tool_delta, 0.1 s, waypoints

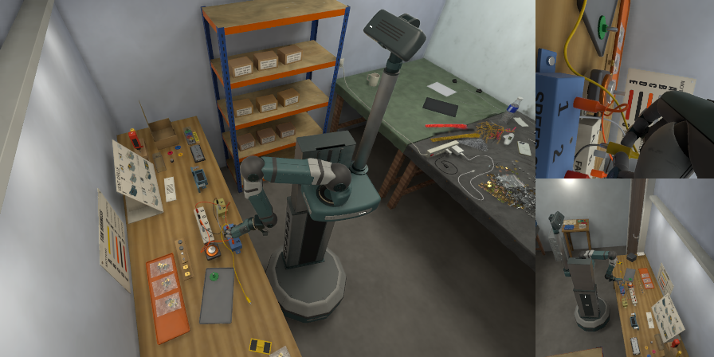R -205 1222 745, -68 55 49, -66 -17 -73, 1, tips 18 35 106, 19 57 107, 6 45 63. Base. Camera 1311, 0 75 67, 100 0 0

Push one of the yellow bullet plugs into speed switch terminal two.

R510498507500500500499t500507497i501494497m500500501 B501500500
